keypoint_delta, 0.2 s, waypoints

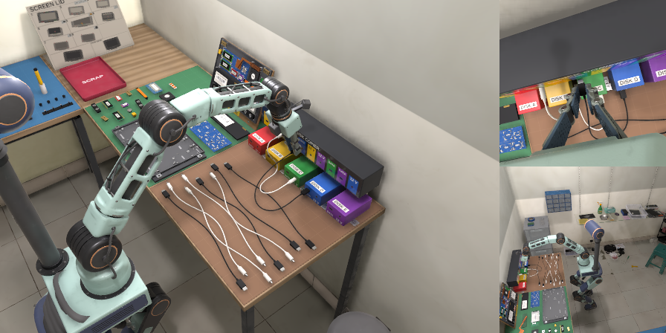R 137 951 1088, 27 94 21, 60 0 -80, 16. Base. Camera 1082, -1 69 72, 100 1 0

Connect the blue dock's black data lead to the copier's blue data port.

R505500503510500488491500513 B500500500
